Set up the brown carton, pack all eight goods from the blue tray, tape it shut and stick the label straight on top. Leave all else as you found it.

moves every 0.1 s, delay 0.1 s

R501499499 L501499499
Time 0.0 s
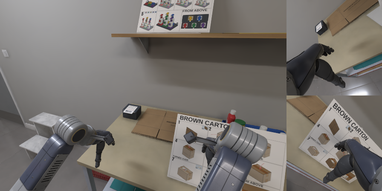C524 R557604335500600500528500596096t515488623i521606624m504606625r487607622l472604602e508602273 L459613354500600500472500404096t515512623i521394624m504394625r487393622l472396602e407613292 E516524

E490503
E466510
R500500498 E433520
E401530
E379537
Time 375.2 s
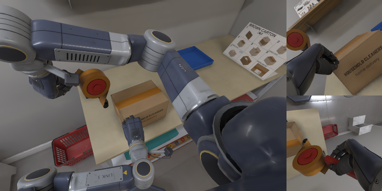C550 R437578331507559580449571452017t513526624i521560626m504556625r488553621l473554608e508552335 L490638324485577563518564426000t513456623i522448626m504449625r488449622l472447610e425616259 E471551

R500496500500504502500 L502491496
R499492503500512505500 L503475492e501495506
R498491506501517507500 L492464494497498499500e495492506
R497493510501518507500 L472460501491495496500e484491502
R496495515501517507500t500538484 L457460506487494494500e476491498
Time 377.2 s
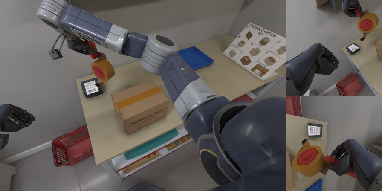C550 R443584385550577539417529548017t514526624i521559626m504556625r487553620l473554608e512556336 L404597302505592539530536412000t513456623i522448626m504449625r488449622l472447610e404619213 E471551

R523505534501517507500 L462520458507496501500
R525506533501518507500e505498502 L463521457507496502500
R526506532501518508500 L472517466506496502500
R528505530501518508500 L487509483
R530506528501518508500
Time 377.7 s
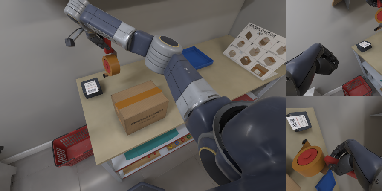C550 R455589403549584523435517574017t514526624i521559626m504556625r487553620l473554608e515557338 L385607283501586552536548420000t513456623i522448626m504449625r488449622l472447610e436631206 E471551

R531505526501517507500
R533504523501517507500
R534504520501518508500t503538484
R535504517501518508500
R536503515501518508500 Lt500499499
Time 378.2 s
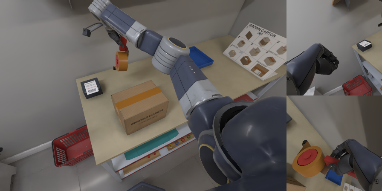C550 R472593416541591509462508592017t514526624i521559626m504556625r487552620l473554608e521559339 L385607282500586551536547419000t513456623i522448626m504449625r488449622l472447610e437632206 E471551

R536503511500518507500
R536503508500518507500e518500502
R536503504501518507500 Li500502500
R537502501501518508500
R537502497500518508500
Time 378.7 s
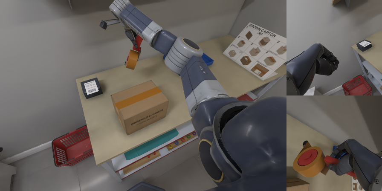C550 R489596421531595499492504600017t514526624i521559626m504556625r487552620l473554608e532561341 L385607282500586551536547419000t513456623i522448626m504449625r488449622l472447610e437632206 E471551

R537501494500518507500 Li500503499
R537501491500518507500
R537500488500518507500
R536501485500518507500t504538484r501496498e529508496
R536500483500518507500e529508495 Lt500498500i499502499e498501502
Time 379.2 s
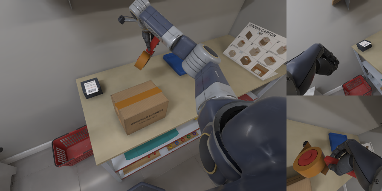C550 R511598417514599491529504596016t514526624i521559626m504556625r487552620l473554608e547567341 L385607282500586551536547419000t513457623i522449626m504449625r488449622l472447610e436631206 E471551

R536500481500518507500e528510493
R536499479500519507500e526511492
R536499477500519507500e527511490
R535499475500518507500e527512488
R535498473501518507500i498474487r501497499e527513486
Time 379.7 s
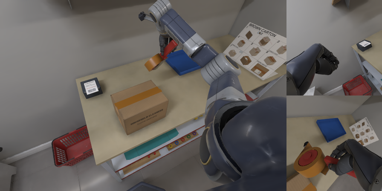C550 R528599408499600490557509582016t515526625i521559626m504556625r488552619l473554608e564572337 L385607282500586551536547419000t513456623i522449626m504449625r488449622l472447610e436632206 E471551

R535497472501518506500e525513485
R526498478500514505500e517509489
R512498489500507503500
hold
L499500499
